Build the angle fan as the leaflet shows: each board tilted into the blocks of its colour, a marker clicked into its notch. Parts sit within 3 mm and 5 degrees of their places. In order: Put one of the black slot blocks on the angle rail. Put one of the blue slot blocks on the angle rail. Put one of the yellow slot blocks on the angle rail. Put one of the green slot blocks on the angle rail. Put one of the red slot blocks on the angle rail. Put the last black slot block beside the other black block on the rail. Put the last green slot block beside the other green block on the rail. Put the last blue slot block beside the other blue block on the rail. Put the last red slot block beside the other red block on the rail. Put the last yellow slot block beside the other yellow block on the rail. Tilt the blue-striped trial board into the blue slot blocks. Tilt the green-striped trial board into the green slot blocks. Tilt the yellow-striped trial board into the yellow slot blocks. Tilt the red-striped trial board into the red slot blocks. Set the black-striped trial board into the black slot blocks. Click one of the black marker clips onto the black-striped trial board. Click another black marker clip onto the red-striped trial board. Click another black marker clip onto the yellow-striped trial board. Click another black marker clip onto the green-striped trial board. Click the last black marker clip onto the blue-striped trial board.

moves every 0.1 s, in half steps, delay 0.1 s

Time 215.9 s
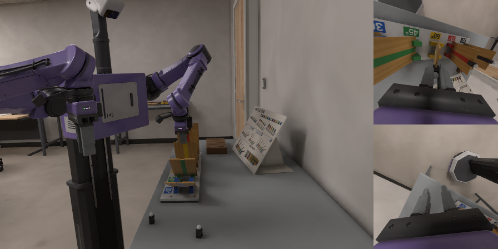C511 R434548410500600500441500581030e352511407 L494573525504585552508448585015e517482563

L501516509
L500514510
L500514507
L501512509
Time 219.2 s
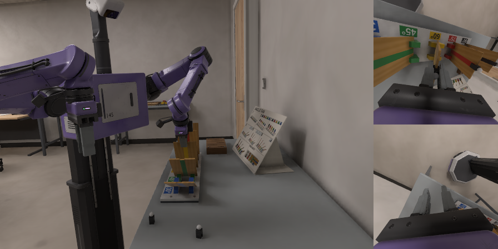C511 R434548409500600500441500581030e352510407 L494578527505585552508448585015e519484563

hold
hold
hold
L499498498
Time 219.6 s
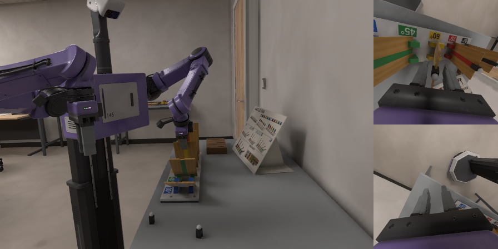C511 R434548410500600500441500581030e352511407 L494578528505585552508448585038e519484564

R502504503500496500500 L499492496
R518524519500480500500 L498470482
R537548536500456500500 L497446468
R551568550500424500500e546458486 L502436467
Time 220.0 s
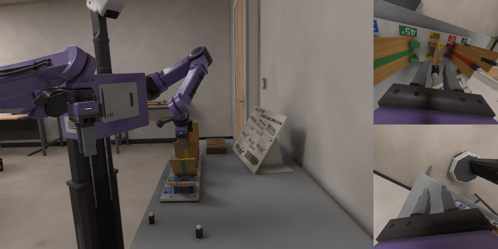C511 R435549410500600500438500578030e352510407 L494577527505585552508448585038e519483563

R556576554500398500503 L514438481496500501500
R558580557500382500500 L543436509482500502500
R560580559502376499500 L569430537468500503500
R560580563501376497500 L593432565455500504500
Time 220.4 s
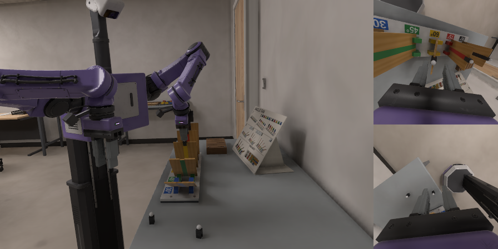C511 R444562419499600500406499534033e362501404 L497565523505587549508451587038e516478568

R558578564501376497507 L605438583450500505500
R556580561501374497500 L611448591447500505500
R556582556502374499507 L609454592449500503500
R553586553502374499500 L594466581459502504500e451660645
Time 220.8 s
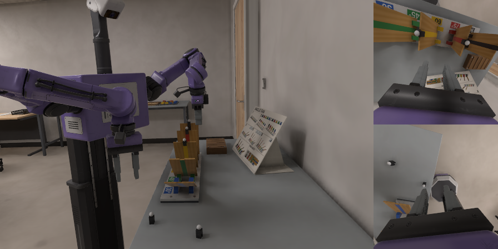C511 R454576430499600499408499460040e380495402 L514554536502598521509479597038e510483607

R551586550502376499503 L577476566473502504500e468644587
R545586544501378497500 L548488542488500501500
R537586536501388497500
R521586524501418497500
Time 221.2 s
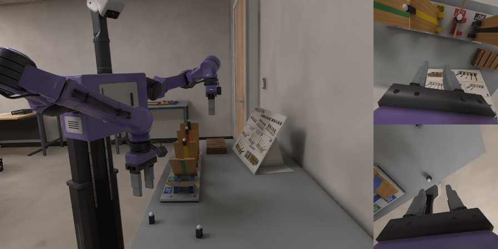C511 R463591439498600499462499408050e400496403 L529548549499600499510501600038e502509627

R509578513502450499500 L498500501
R503554505
hold
hold
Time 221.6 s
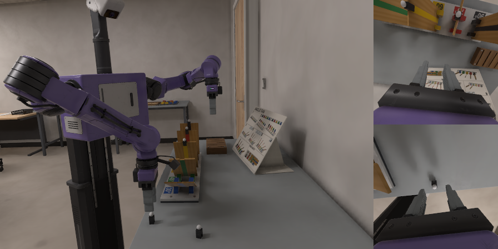C511 R466605442499600500500500400050e410501405 L529548549500600500509500600038e502509627

hold
hold
R500502500502478499500
R501504502500458500497
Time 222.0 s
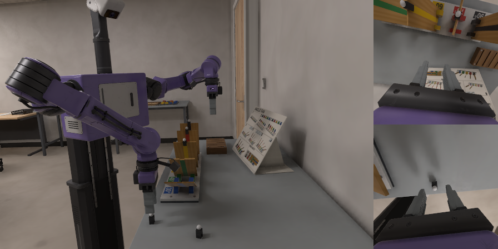C511 R466606442499600500500500400050e410501405 L529548550500600500509500600038e502509627

R501504502500442500500
R499504503500440500500
R499504503500440500500
R497504502500440500500
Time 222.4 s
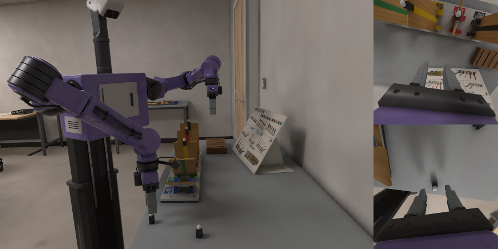C511 R466607443500600500529500404047e411501405 L530548550500600500509500600038e502509627

R498504501500440500500
R499504503500440500497
R501504502500440500500
R499504503500440500500
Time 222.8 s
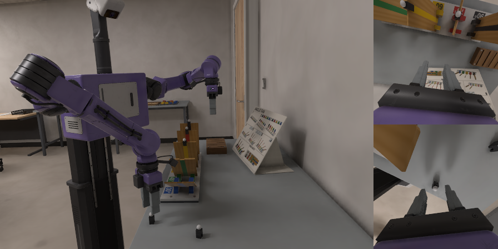C511 R466607443500600500562500422044e412499406 L529548550500600500509500600038e502509627

R498506501500440500500
R499506503502440499497
R499506503502440499500
R499508503500440500496
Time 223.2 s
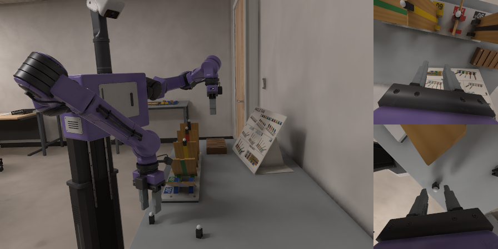C511 R466608443500600500587500450041e414498407 L530548550500600500509500600038e502509627

R498510501500440500500
R498514501500444500500
R498530501500460500500
R499546503500478500500
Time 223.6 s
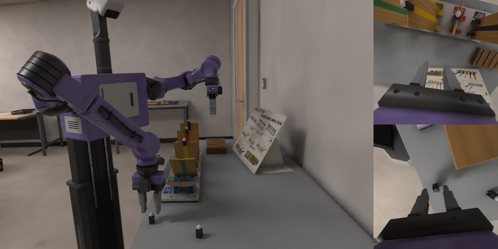C511 R466610444500600500599500485037e415498408 L530548550500600500509500600038e502509627

R498548501
R500534500500498500487
R500518500
R500506500
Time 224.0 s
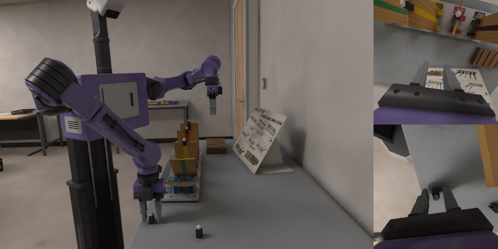C511 R466618444500600500600500495024e419502408 L530548550500600500509500600038e502509627

hold
R500498500500500500476
hold
R500500500
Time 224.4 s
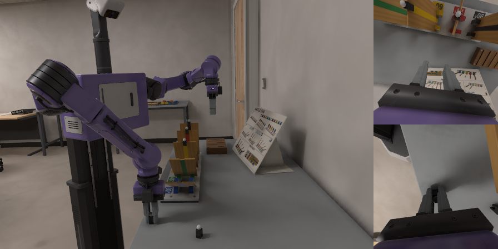C511 R465618444500600500600500495015e419503409 L529548550500600500509500600038e502509627

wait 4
R500498500
R500492500
R500464500
R501432502503506501500
R505396511514528500500
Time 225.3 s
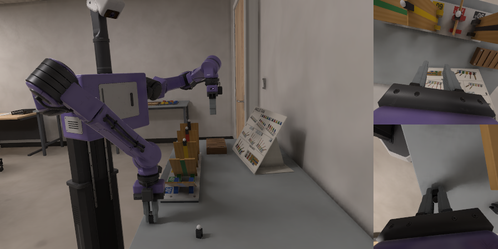C511 R466616444500600500600500495015e418502408 L530548550500600500509500600038e502509627

R510374525528556502500
R522366543542582508500
R535370561552598515500
R554386579557606524500
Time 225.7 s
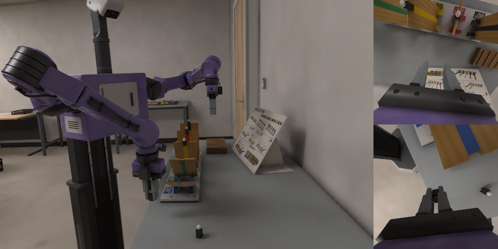C511 R467596448501599513594503467015e407495405 L529548550500600500509500600038e502509627

R570404595561606533500
R580430606563604542500
R586452611563598549500
R581478612559590554500
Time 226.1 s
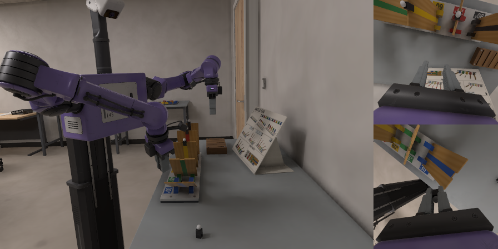C511 R478578463503589546554537424015e406498404 L529548550500600500509500600038e502509627

R571498607556576554500
R549518590539552539500
R530528569522530521500
R514522541
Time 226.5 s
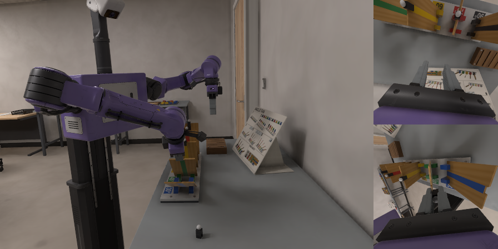C511 R491576481505571570500570429015e418507407 L530548550500600500509500600038e502509627

hold
hold
hold
hold
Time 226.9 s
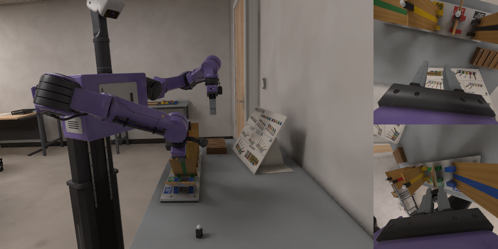C511 R492579487507569572494572431015e421510408 L530548550500600500509500600038e502509627

R500506507
R501512516501498502500
R501514519
R501514516
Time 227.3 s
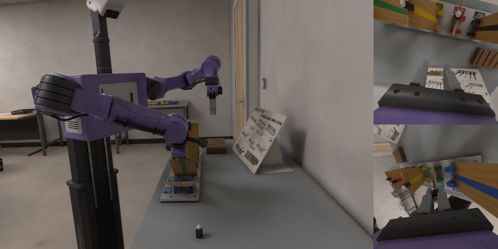C511 R492580488506569572494572431015e422510409 L530548550500600500509500600038e502509627

R501512512
R501512512
R501510512
R500514514
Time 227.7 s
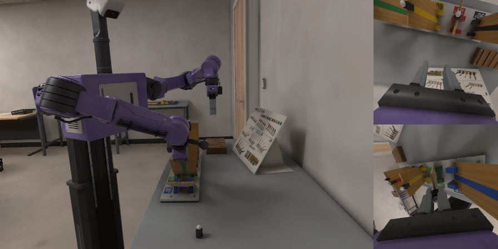C511 R493582490506569573494573432015e423512410 L529548549500600500509500600038e502509627

R499518520
R501524526
R501526530
R503528532e518504512
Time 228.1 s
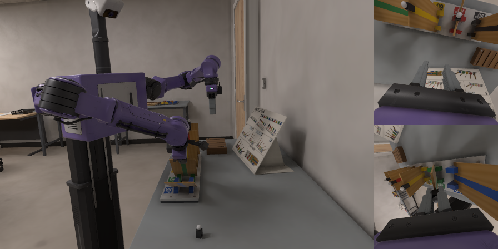C511 R493582490506568573494573432016e424512410 L529548549501600500509499600038e502509627

hold
R500524529
R505500507
hold
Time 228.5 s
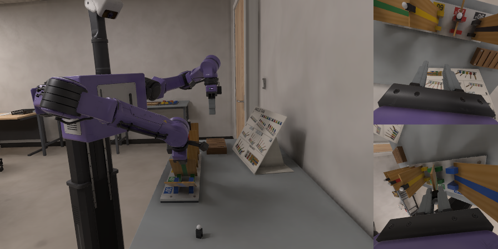C511 R493583490506568573494573432015e425512411 L529548548501600501509499600038e502510627

hold
L501500502
L501500497
R499504503 L501502497
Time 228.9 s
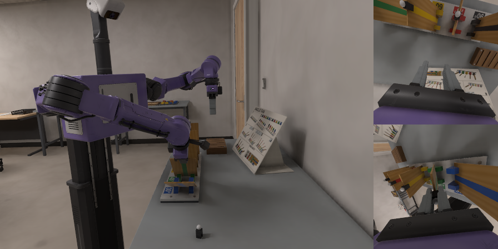C511 R493582491505569572494573431015e425511411 L529548550500600500509500600038e502510627

hold
R500490493
R497474475
R497468468
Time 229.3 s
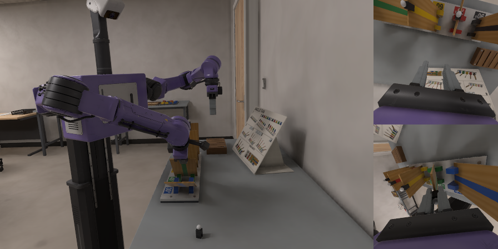C511 R493582491505569572494573432015e425511411 L529549549500600500509500600038e502509627

R497478475
hold
L501500502
R501500502
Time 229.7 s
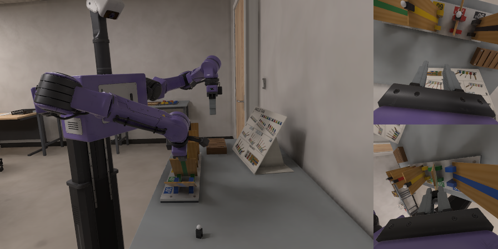C511 R493578486506569573494573432015e422509409 L529548549500600500509500600038e502509627

hold
R498494489
R494484473499500498500
R485486442490494492500
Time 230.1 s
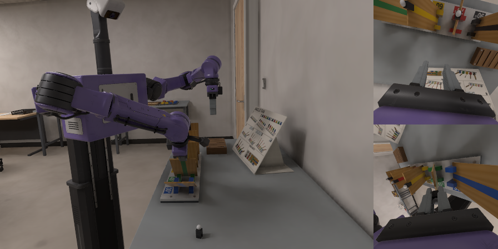C511 R493578486505569572494573432015e421509409 L530548550500600500509500600038e502509627

R472496413475482485500
R458516386459470479500
R448532368447458476500
R443550360440452476500
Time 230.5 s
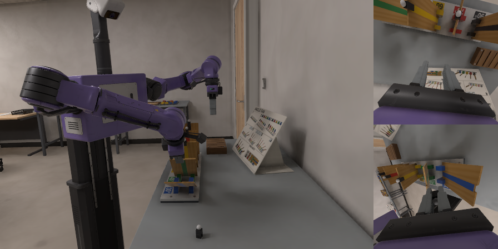C511 R489577472506577564506564423015e414505406 L530548549500600500509500600038e502509627

R438564360438446480500
R439580365438444484500
R442590373438442487500e493472505
R448596385442446494500e510480508
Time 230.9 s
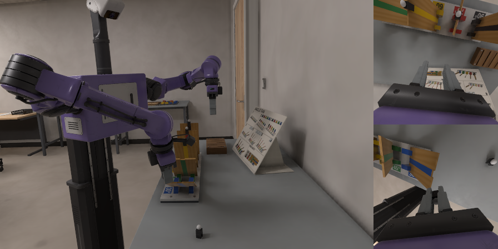C511 R479588448503594534539531413015e406498404 L530548549500600500509500600038e502509627

R455596402449452496500e525486512
R466586429464464500500e527504508
R479570459478480500500
R491548480
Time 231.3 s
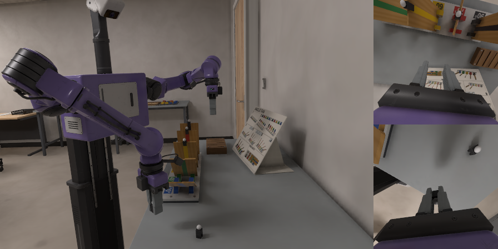C511 R471604430500600505564504423015e409496406 L530549549500600500509500600038e502509627

R495524493497498499500
R499508498
hold
R500500500
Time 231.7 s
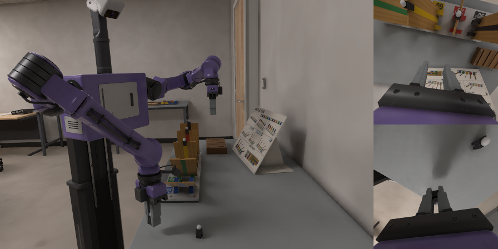C511 R469610428500600501567501426015e411499406 L530548549500600500509500600038e502509627

hold
R499512498
R499528498
R499540498
R500542500
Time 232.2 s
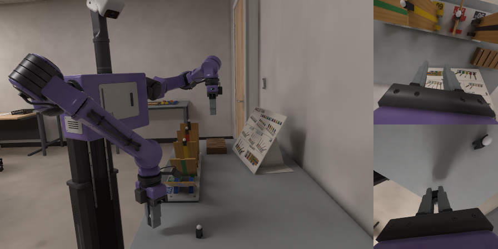C511 R469612427500600501567501426015e412500406 L530548549500600500509500600038e502509627

R500534500499500498500
R500524500
R500514500
R500506500500500500527
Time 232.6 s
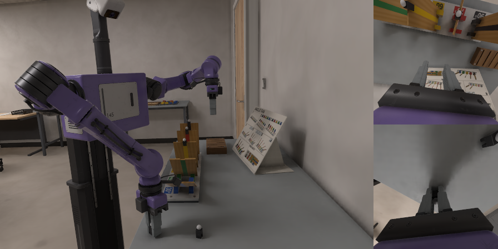C511 R469619427500600501567500426015e414504406 L530548549500600500509500600038e502509627

hold
hold
hold
hold
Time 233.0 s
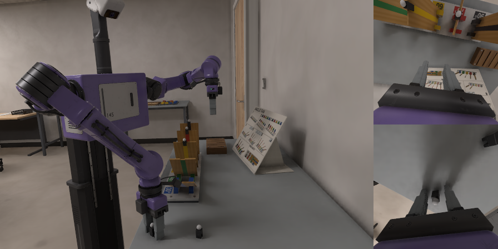C511 R469620427500600501567500426042e415504406 L530548549500600500509500600038e502509627

hold
hold
R500498500
R500496500
R500478500
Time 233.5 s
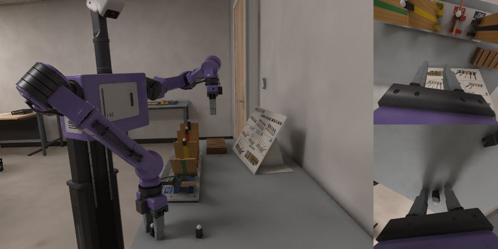C511 R469619427500600501567500426042e415504406 L530548549500600500509500600038e502509627

R500450500
R500426500500508500500
R498416501500522500503
R498424501500548500500
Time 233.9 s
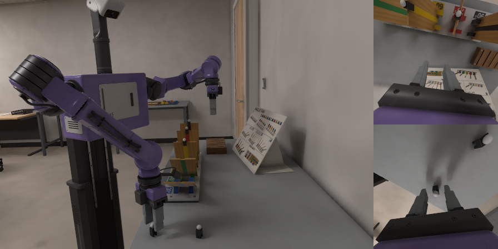C511 R469610427501600501565500424042e412500406 L530549549500600500509500600038e502509627

R498436501500578500503
R500448500501600502500
R500454500501610502500
R499466496501612502500
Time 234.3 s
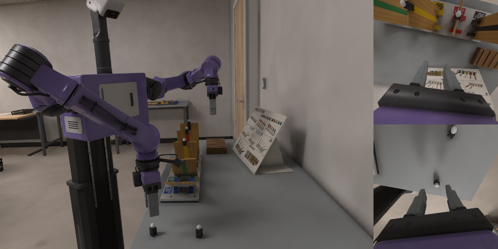C511 R469599428501600501522500402048e406494405 L530548549500600500509500600038e502509627

R497482492500612500500
R496504491500610500500e500502500
R497524492500610500500
R499544496501590502500
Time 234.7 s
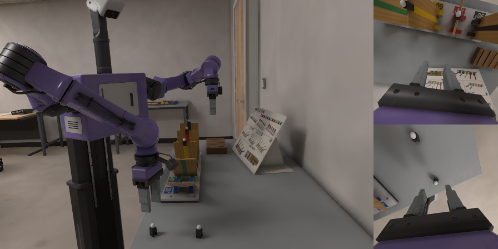C511 R469596426501600500455501411048e403493405 L530548549500600500509500600038e502509627

R501558497500562500500
R499550498498532501500
R500530500
hold
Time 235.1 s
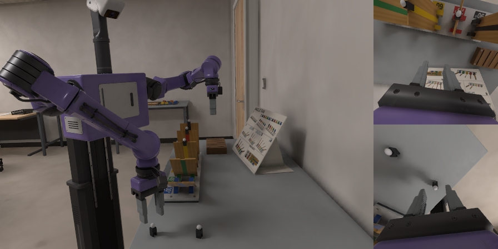C511 R469605426500600500426500433048e407497405 L530549549500600500509500600038e502509627

R500500500
hold
hold
hold
hold
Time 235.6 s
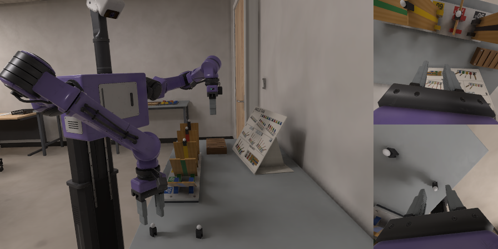C511 R469606426500600500426500433048e407498405 L530548549500600500509500600038e502509627

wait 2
R501524502502500499490
R502546503502500499487
R502560503
R501556502
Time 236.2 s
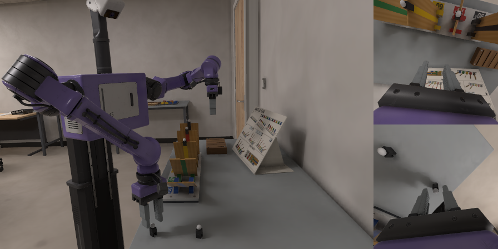C511 R469611426500600500426500433035e409500404 L530548549500600500509500600038e502509627

R500542500500500500500
R500528500500500500488
hold
R500506500500500500476
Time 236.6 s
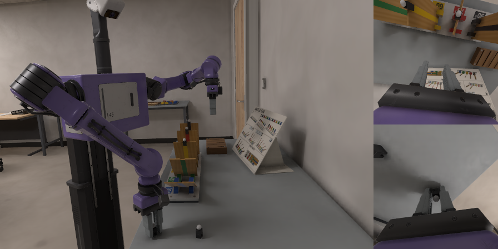C511 R469618426500600500426500433023e412505405 L530548549500600500509500600038e502509627

hold
R500500500
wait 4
R500498500
R500492500
R500468500
R501440502
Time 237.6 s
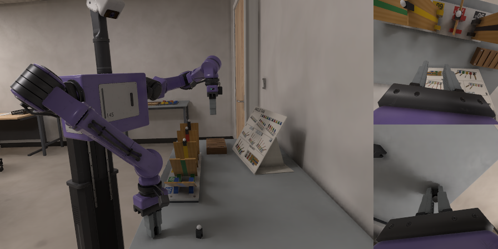C511 R469618426500600500426500433015e412505405 L530548549500600500509500600038e502509627

R508416519509492499500
R518404541518482498500
R535394573534468493500
R546388599548456489500
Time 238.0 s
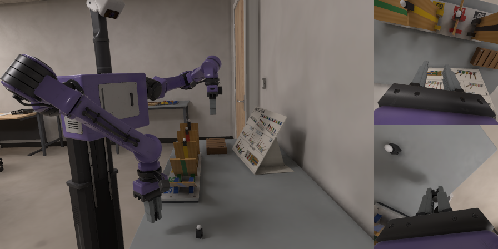C511 R471605429501600505429504430015e407499404 L530548549500600500509500600038e502509627

R555392620558448485500 L500500500
R560400634560446478500
R562414644561446473500
R562428651561450468500
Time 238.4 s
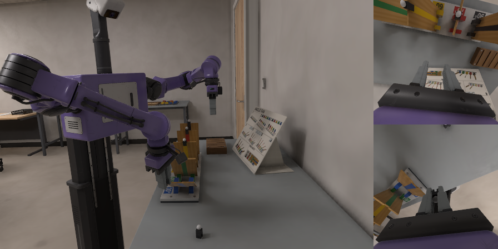C511 R479586448503594535453532418015e406499404 L529548549500600500509500600038e502509627

R559452656558454465500
R552474651551462465500
R539502624537476472500
R525520590520488484500
